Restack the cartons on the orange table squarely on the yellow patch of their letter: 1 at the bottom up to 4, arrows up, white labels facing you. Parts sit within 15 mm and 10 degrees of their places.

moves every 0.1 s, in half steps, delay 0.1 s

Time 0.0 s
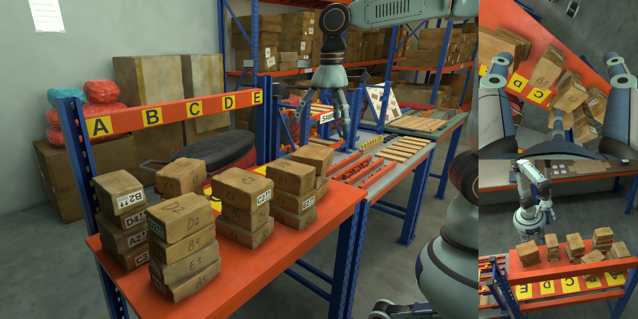C521 R559548448500600500437500422142t500418647i571541647m429541647e639483417

hold
R500494500
R500480500e500482500
R500464500e501464498
R499456502e501456498
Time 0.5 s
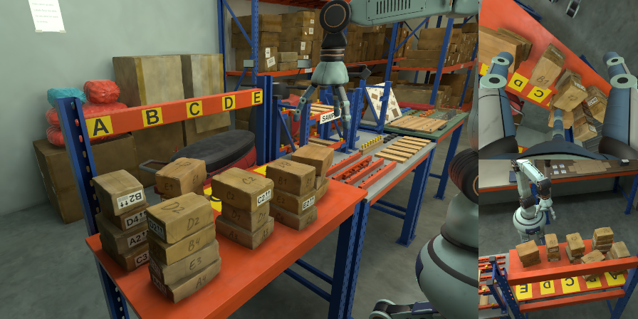C521 R559543448499600500437500422142t500418647i571541647m429541647e640479417

R499460502e498458499
R500468500e500464500
Re500480500
hold
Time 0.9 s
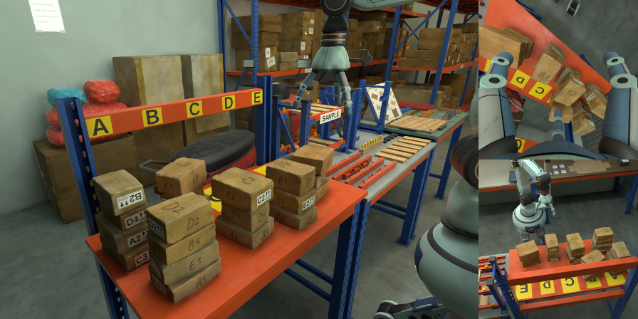C521 R559537448500600500437500422142t500418647i571541647m429541647e639472417

R501500498
hold
hold
hold
B501502499
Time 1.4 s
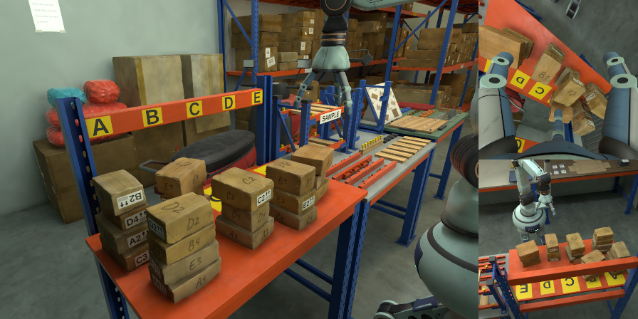C521 R559537448500600500437500422142t500418647i571541647m429541647e639472417

B504506498
B507510497
B509515496
B512519494
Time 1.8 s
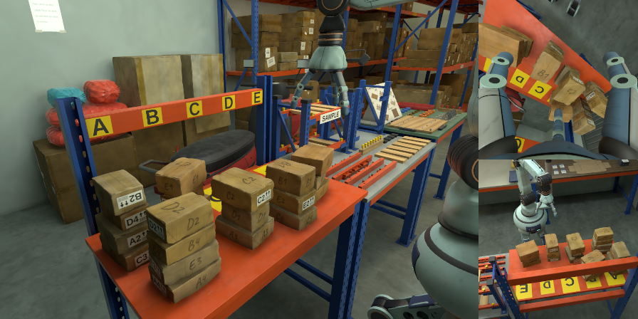C521 R555537447500600500436500423142t500418647i571541647m429541647e635472416

B514523493
B516526492
B519529491
B521532490
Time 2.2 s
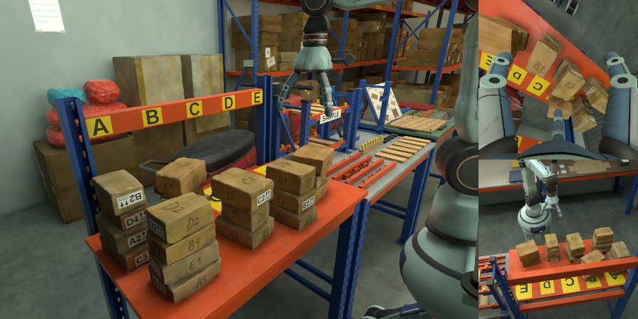C521 R543537445500600500434500425142t500418647i571541647m429541647e622472411

B521534489
B522535488
B523536488
B523537489
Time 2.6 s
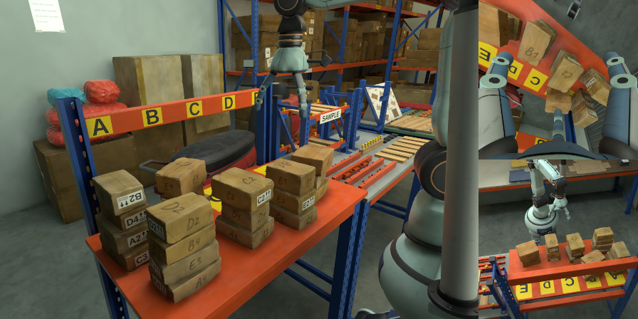C521 R527537442500600500432500427142t500418647i571541647m429541647e605472406

B523537489
B523536488
B523535489
B521533490
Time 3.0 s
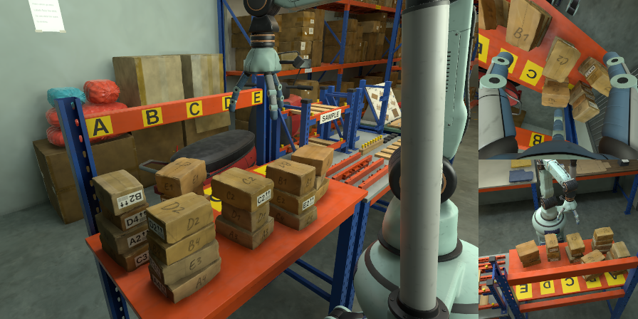C521 R509537440500600500429500429142t500418647i571541647m429541647e587472401

B520531490
B518528490
B516526492
B514522493
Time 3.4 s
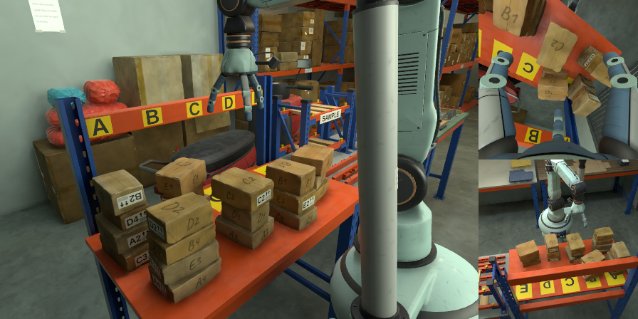C521 R496537439500600500427500431142t500418647i571541647m429541647e572472398

B511518494
B509514496
B506510497
B503505498
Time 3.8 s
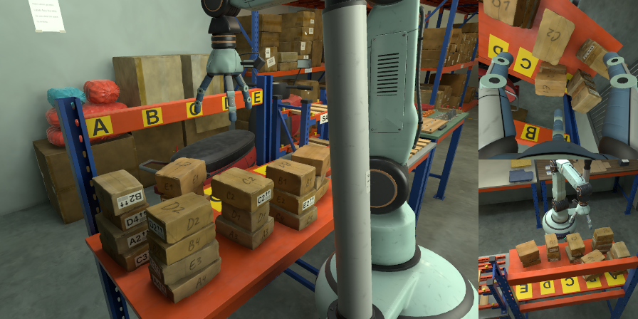C521 R489537438500600500426500432142t500418647i571541647m429541647e564472396

hold
hold
hold
hold
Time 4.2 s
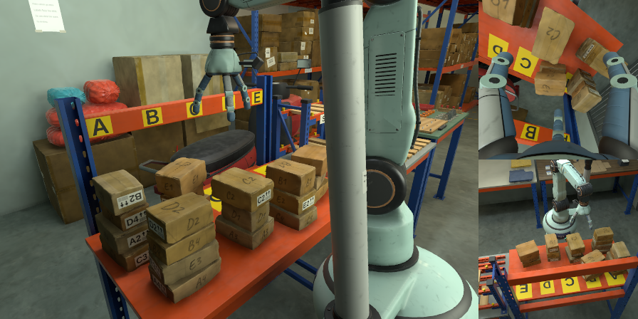C521 R489537438500600500426500432142t500418647i571541647m429541647e564472396

hold
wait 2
Rt500499499i501501499m499501499
Rt500492496i507504496m493504496
Rt500482489i516509490m484509490
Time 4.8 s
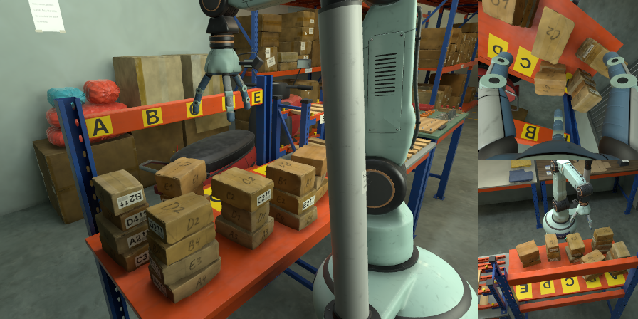C521 R489537438500600500426500433142t500417646i571541646m429541646e564472396

Rt500477484i521512485m479512485
Rt500480485i518510486m482510486
Rt500490490
Ri505503495m495503495
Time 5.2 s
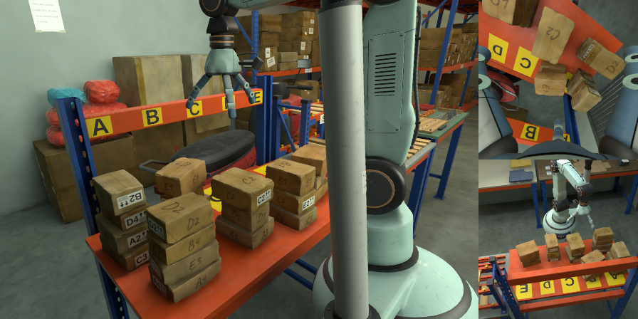C521 R489537438500600500426500433142t500392629i592553632m408553632e564472396

hold
Rt500499499
R496504503t500511509i490494507m510494507
R489512508500496500500t500513511i489493508m511493508
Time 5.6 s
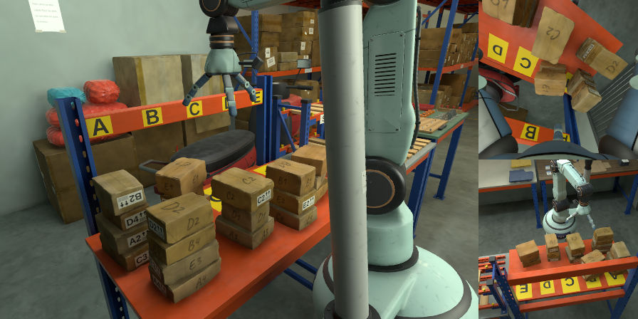C521 R488537438500600500426500433142t500394629i593554630m407554630e564472396

R479526516500492500500t500512510i489494508m511494508
R464542527500488500500t500511508i490495507m510495507
R451556536500484500500t500511507i489494508m511494508
R440566544500480500500t500511507i490494508m510494508
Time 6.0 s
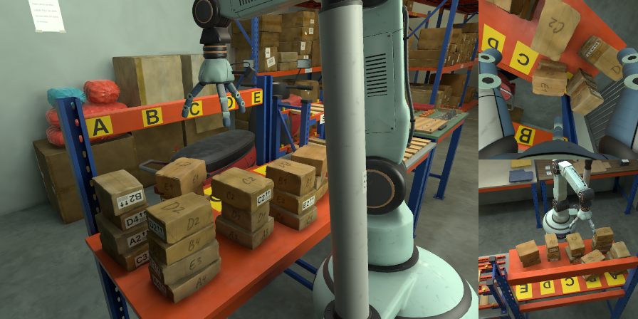C521 R481546444500600500433500426142t500411642i579546641m421546641e555473401

R437572547500478500500t500509504i491494506m509494506
R436576548502478501500t500499499i497498501m503498501
R436576548501478503500t500510503i483490506m517490506
R434576548501478503500t500499500i497499501m503499501
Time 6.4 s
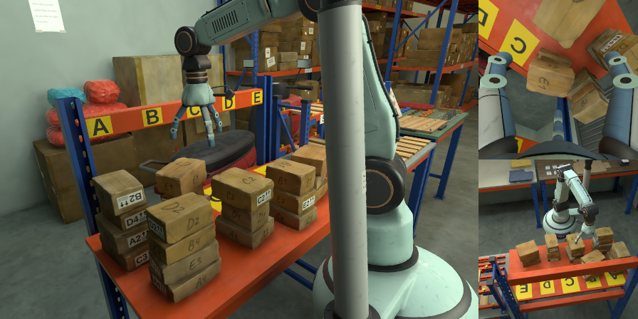C521 R467562454500600499446500416142t500418646i569540646m431540646e538479411

R437572547502478501500t500501501
R446562540502482501500t500501500i496498501m504498501
R457550532501486503500t500501500i502501499m498501499
R471536523501490503500
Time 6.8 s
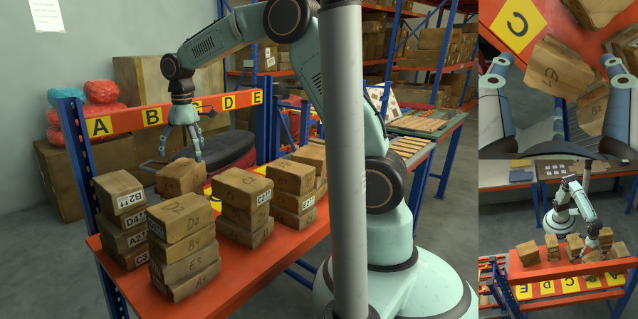C521 R455575463500600499458500409136t500421647i565538648m435538648e525488419

R482520513502494501500
R493508505
hold
hold
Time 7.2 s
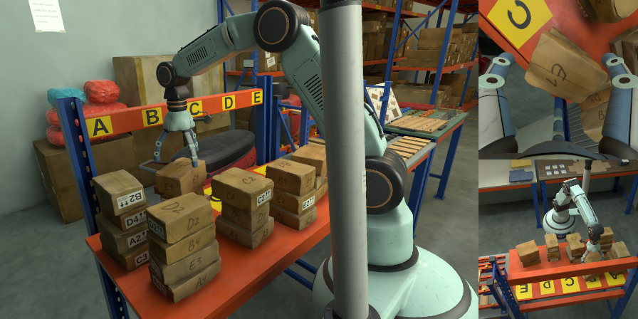C521 R452578465500600500461500408142t500420647i568540647m432540647e522490421

hold
hold
R498510499t500506500i496498500m504498500
R497524501500498500500
R499538502i496498500m504498500
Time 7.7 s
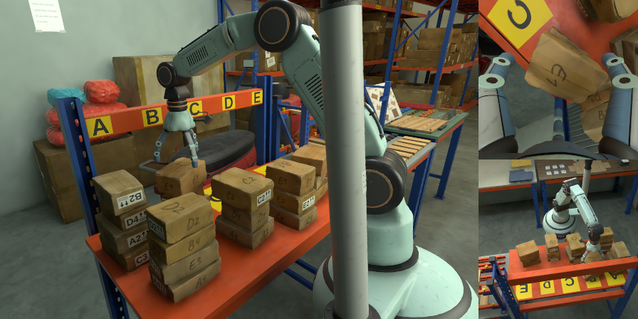C521 R452580465500600500461500408137t500424647i566538647m434538647e522491421

R499544502t500503500i496498500m504498500
R499538502i496498500m504498500
R500526500t500502500i497498500m503498500
R500514500t500502500i497498500m503498500
